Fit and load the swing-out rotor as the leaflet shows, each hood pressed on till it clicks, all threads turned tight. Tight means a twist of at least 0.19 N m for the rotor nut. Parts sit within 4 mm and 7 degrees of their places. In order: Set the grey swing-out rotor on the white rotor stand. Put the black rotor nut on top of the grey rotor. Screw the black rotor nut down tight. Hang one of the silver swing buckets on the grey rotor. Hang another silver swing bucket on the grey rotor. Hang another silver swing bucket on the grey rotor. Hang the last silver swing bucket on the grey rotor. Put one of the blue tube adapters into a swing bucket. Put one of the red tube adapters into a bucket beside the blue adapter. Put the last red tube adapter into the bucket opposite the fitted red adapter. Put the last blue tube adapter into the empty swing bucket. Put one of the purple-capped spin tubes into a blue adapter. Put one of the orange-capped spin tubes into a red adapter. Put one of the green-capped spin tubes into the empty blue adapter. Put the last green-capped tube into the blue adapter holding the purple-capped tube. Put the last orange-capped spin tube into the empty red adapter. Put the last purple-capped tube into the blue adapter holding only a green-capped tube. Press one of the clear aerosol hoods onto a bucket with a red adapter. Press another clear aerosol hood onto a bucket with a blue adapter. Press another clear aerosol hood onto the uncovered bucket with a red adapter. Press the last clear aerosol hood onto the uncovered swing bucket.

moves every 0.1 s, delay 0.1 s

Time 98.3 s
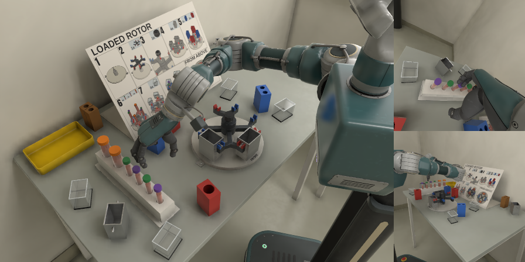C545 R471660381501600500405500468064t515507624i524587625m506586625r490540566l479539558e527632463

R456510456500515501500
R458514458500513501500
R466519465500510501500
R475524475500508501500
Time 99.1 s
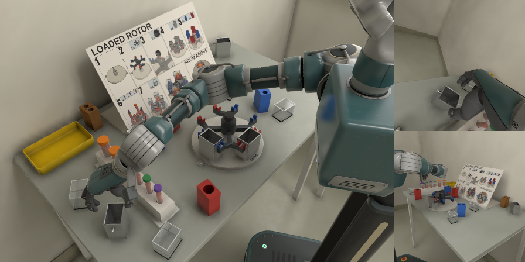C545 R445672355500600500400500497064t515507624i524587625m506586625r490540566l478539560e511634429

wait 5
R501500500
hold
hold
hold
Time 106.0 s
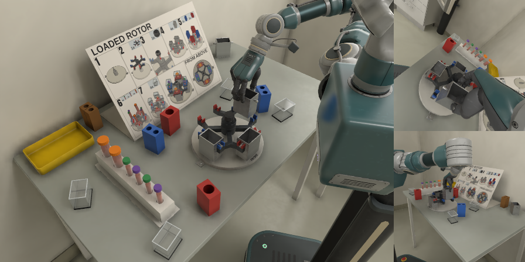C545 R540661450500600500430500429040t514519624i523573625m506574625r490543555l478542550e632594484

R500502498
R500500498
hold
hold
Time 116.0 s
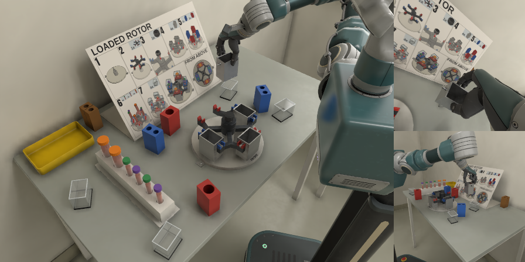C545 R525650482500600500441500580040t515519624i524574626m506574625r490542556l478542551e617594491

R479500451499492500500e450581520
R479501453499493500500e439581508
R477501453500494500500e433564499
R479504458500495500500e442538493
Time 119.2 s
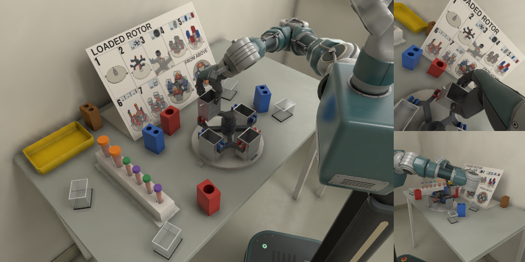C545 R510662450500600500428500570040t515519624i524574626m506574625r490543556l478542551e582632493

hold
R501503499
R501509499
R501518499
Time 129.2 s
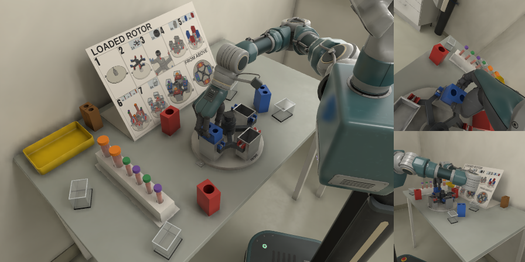C545 R510671419500600500430500428033t514521624i523569625m506570625r490542556l478541551e584632494

R501506498
hold
R501500499
hold
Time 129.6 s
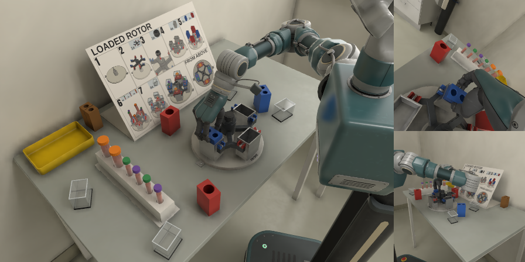C545 R510674419500600500430500428033t514521624i523569625m506569625r490542556l478541551e585633493

hold
hold
hold
Rt502525493i499487496
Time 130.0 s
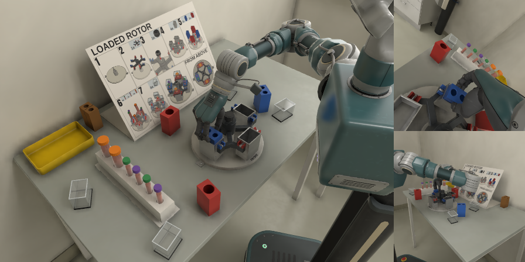C545 R510674419500600500431500428033t514521624i523569625m506569625r490542556l478541551e585633493

Rt501512498i500494499m500494498
Rt500499500i499500500m500500501
R500499499i500501500m500501500
R500497499t500499500i500502500m500502500
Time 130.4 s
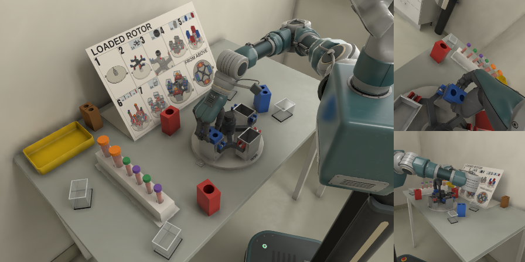C545 R510674419500600500430500428035t515520624i524570626m506570625r490542556l478541551e585633493

R501490499t500499500i500502500m500502500
R499483500i500501500
R491481508500499500500t500495500i500506500m500506500r500499502l500499501
R480484518500498500500t500490500i500511500m500512500r500497503l500499504
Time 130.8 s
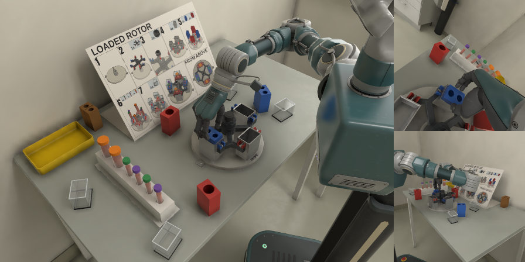C545 R510671420500600500430500428039t515518624i523572626m506572626r490542556l478541551e585632494

R467491531500496500500t500486500i500516500m500516500r500498506l500499503
R457496539500495500500t500487500i500515500m500514500l501499506
R453500543500495500500r500500503
R453502543500495500500r500500502
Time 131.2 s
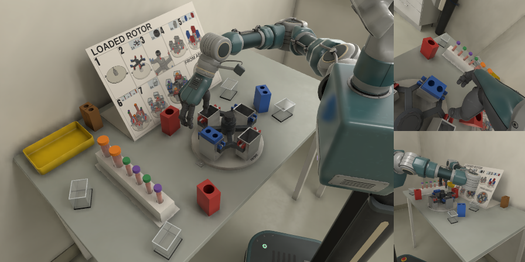C545 R497666432500600500434500425068t515505625i524588626m506588626r490540561l478540555e580632493

R459504539500495501500r500500502l500500502e475505493
R467506531501496501500r500500502
R479508520r500500502
R489510510r500500502
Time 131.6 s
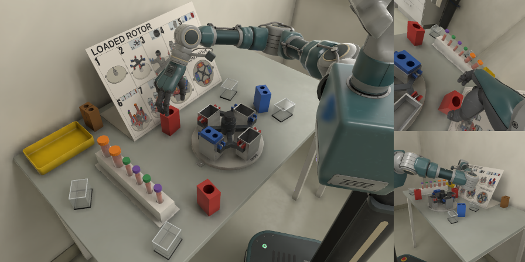C545 R479668449500600499440500420076t514501625i524592626m506591626r490540564l479540559e569635490

R497507504
R500502500
R501499498500500500500
hold
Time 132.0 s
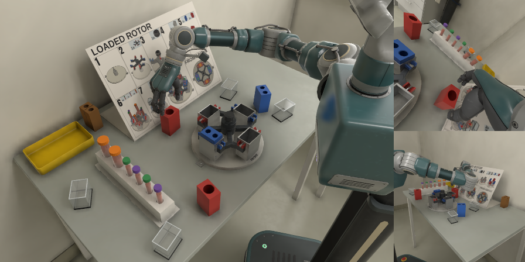C545 R476671452500600500440500420076t514501625i524592626m506591626r490540566l479540559e567636489

hold
hold
R500503498t501502500i500499500m500498500
R500508496500502500500t501504500i500497500m500495500
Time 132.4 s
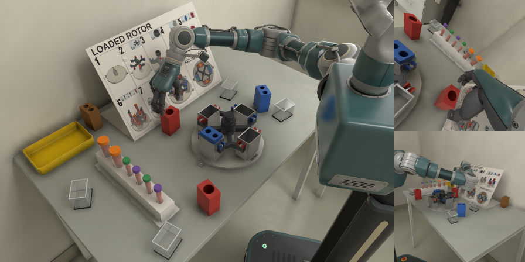C545 R476671452500600500440500420076t514501625i524592626m506591626r490540566l479540559e567636489

R500513496
R500515497t500504500i500497500m500495500
R500514498t500504500i500497500m500495500
R501510499t500504500i500497500m500495500
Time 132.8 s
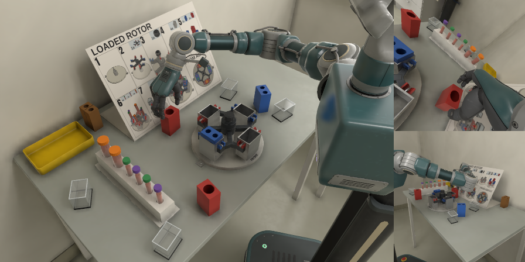C545 R475676451500600500439500421068t515505625i523589626m506586626r490540566l479540559e567638488

R501505499t500504500i500497500m500495500
Rt500504500i500497500m500495500
Rt500504500i500496500m500494500
Rt500504500m500500499
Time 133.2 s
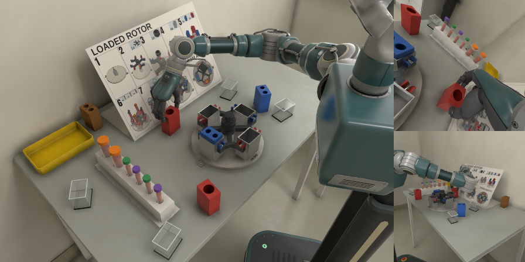C545 R475679451500600500439500421059t515510625i523585626m506581626r490540566l479540559e567639488

R501499499t500499500i500496500
Ri500496500
R501497499i500496500
R501490499i500495500
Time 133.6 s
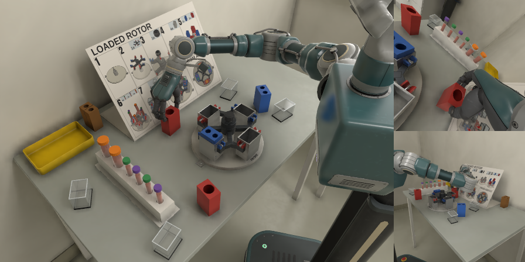C545 R475679451500600500439500421056t515510625i523581626m506581625r490540566l479540559e567639488

R501481499500501501500t500506500i500498500m500498500
R503468499t500516499i500494499m500493499r500501498l500500498
R506456498500502500500t501527496i499489498m500488498r500500497
R514449498501503500500t502526494i499487497m500486497r500500497l501500497
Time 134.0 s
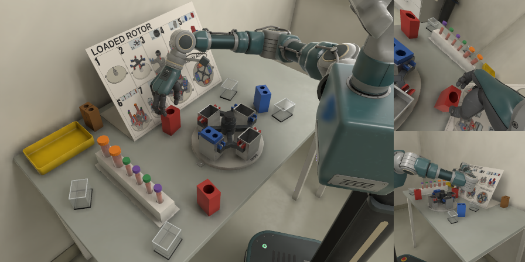C545 R476671451499600500438499422048t515515624i523577626m506579625r490540565l479540559e568637489

R523447498501504500500t500497500i500498500m500500501r500500502l500499502e514476510
R536455498500504500500t499493503i501499501m500499502
R545466498500504499500t498493504m500499503
R552481497500503499500t499500502m500497501
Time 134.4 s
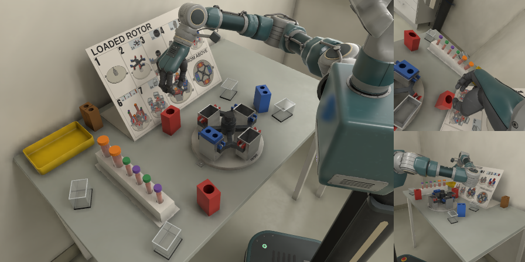C545 R485650450499600500434500425028t516527623i523569625m506571624r490540565l478539559e574627493

R552493497500503499500t500504500i500497500m500495500
R543505497t500506500i500496501m500494500
R530512498499501500500t500506500
R515515498i500495500m500495500
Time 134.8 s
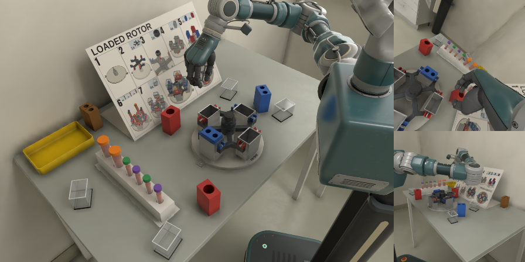C545 R506646450500600501431500428021t515529625i524566625m506565625r490540566l478539560e595618496

R505514499t500505500i500493500m500494500
R500509499t500505500i500494500m500494500
R500503499t500505500i500494500m500494500
Rt500505500i500493500m500494500
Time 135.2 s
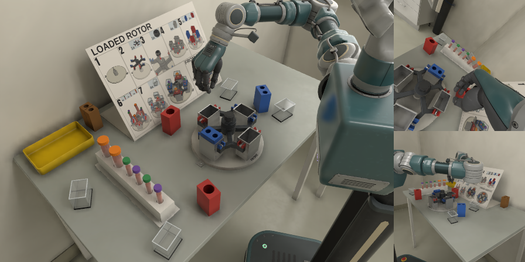C545 R509652450500600500430500428008t515536625i524559626m506558626r490540566l478539560e601615496

Rt500506500i500493500m500494500
Rt500506498i499496498m500497498
Rt501516494i498491496m500492496r500500498l501501498
Rt503524489i497488494m499488493r500500497l501501497
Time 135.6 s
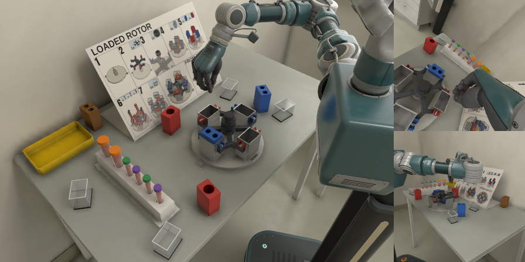C545 R510652450500600500430500428000t515541625i524552626m506552626r490540566l478539560e601615496

Rt502518493i498491497m499491496l501501497
Rt501508498i499496499m500496499r500500497l501501497
Rt500502500i499499500m501499500r500500497
Rt500501499m500499500r500500497l500500498
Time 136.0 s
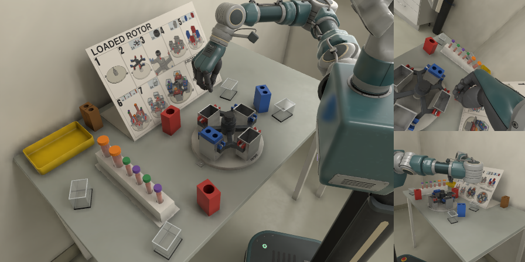C545 R509652450500600500430500428000t515544624i524551625m506550625r490540562l479540556e601615496

Rm499499500r500501498l500500498
Rl500500499
R499499499500501500500i500499499m500500499
R494499499500504500500t500493501i501508501m501509501r500500502l500500502
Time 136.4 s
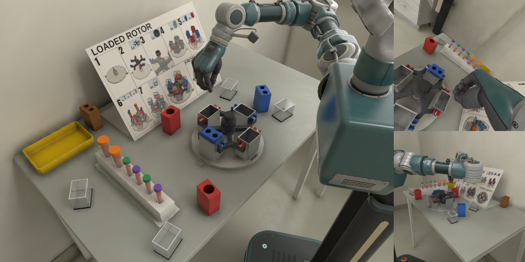C545 R509652450500600500430500428000t515543624i524551626m505551626r490541560l479540554e601615496

R487498499500508500500t500478502i503521502m501518501r499500503l500499504
R477498499501517500500t500469501i502529501m500529501r499500504
R469499500501526500500i499523499m500524499l500499504
R464501500501534500500i498513498r500500502l500500502
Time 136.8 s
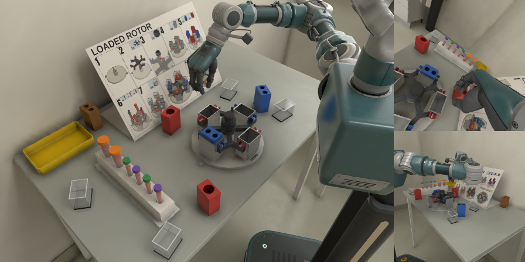C545 R504652450500600500421500438029t515525626i526569627m506568626r490541563l479539557e596619496

R463503501500540501500t500495499i498505499r500500502
R464507501500543501500
R466512500501543501500r500499501
R470519500501542500500e458519488
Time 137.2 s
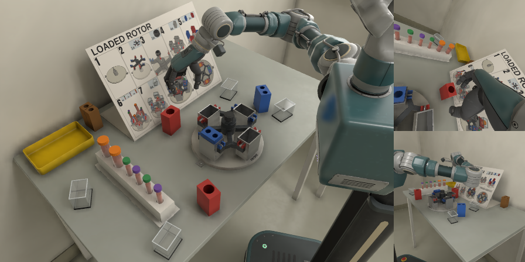C545 R488653451500600499401500488056t515511624i524582625m506583625r490541565l478539559e582626494

R475525500501540500500e462520486
R483529500501535501500e470519486
R490529499501527501500
R496524500501516500500
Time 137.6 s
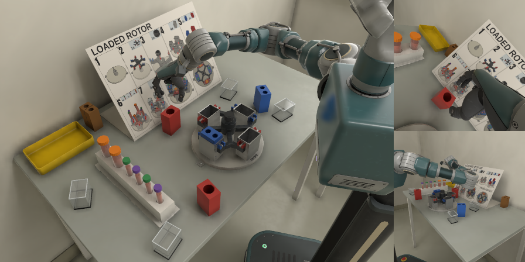C545 R477663451500600499410500544057t515511624i524583626m506583625r490540566l478539559e565635489

R500517499501508500500
R501508499
hold
hold
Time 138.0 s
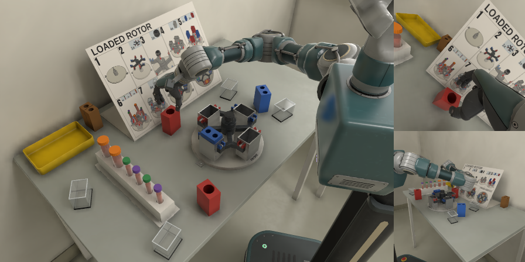C545 R476671451499600500418500558057t515511624i524583626m506583625r490540566l478539559e563639487

R501500499
hold
hold
hold
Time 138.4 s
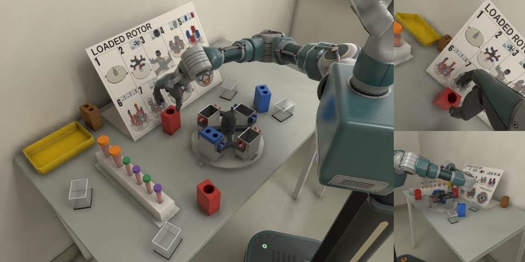C545 R476671451500600500418500558057t515511624i524583626m506583625r490540566l478539559e563639487

hold
R501503498500501500500t500505500i500496500m500496500
R502508498500502500500i500495500m500495500
R502513498t500505500i500495500
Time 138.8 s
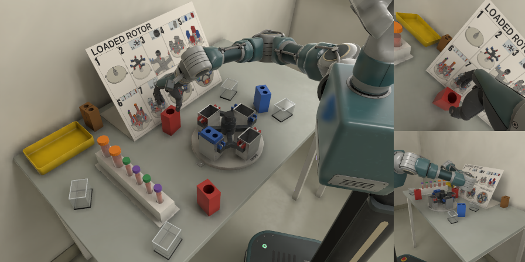C545 R476672451500600500419500558053t515513624i524581626m506581625r490540566l478539559e563640486

R501516499500501500500t500504500i500495500m500495500
R501514499t500504500i500495500m500495500
R501510499t500504500i500495500m500495500
Rt500504500i500494500m500495500
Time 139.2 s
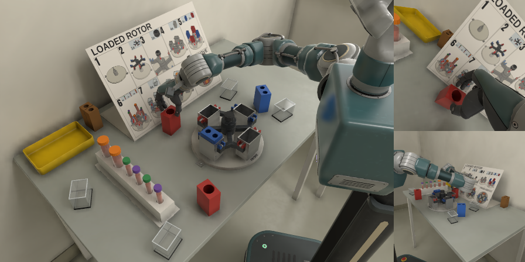C545 R476678451500600500420500560043t515518624i524575626m506575625r490540566l478539559e564641486

Rt500504500i500494500m500495500
Rt500504500i500499500m501500500
R501500498t500508499i499496499m500497499r500500499
Rt501518496i499492498m500493498r500500497l501500497
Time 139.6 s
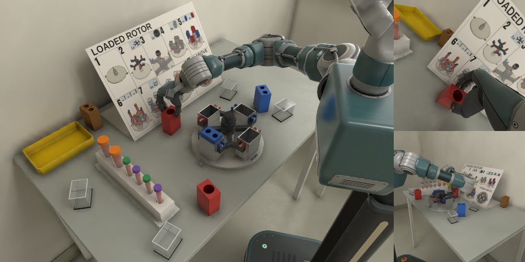C545 R476679451500600500420500560037t515520625i524571626m507572625r490540566l478539559e564642486

Rt502525493i498487497m499488496
Rr500500497
Rt503525493i499485496m499486496r500500497l501501498
Ri499485496l501501498
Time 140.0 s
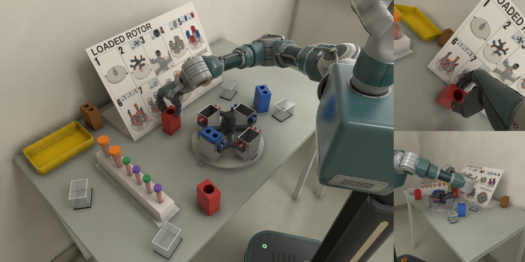C545 R476679451500600500420500560034t515522624i523571626m506571625r490540563l479539557e564642486

R500494499m500487496r500500497l500500498
R500487499r500501497l500500498
R502473499500501500500
R504459499500502500500r500501497l500501498
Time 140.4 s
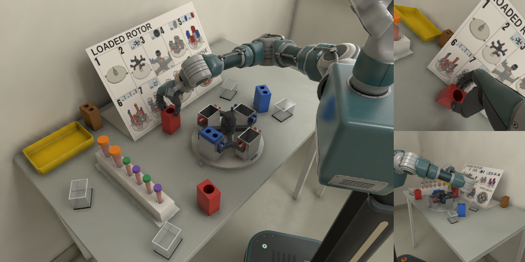C545 R476677451500600500420500559033t515522624i524570625m507570625r490540560l479540554e563641486

R510448499500503500500e493480504
R518444498500504500500e495478505
R530449497501505500500r500501499l500501499e502479507
R541460497501505500500e514477511
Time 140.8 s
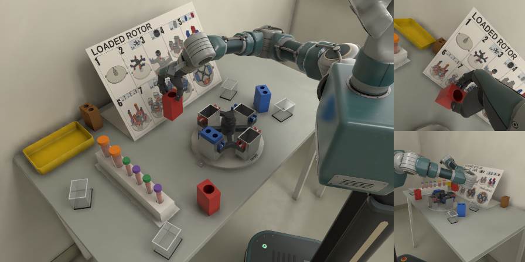C545 R480657451500600500422500563033t515522624i524570625m507570625r490541557l478541552e561634487

R549473497500505500500e526470515
R553487497500505499500t502526492r500501499l500500499e534473516
R547500497e535484512
R536509497500502499500
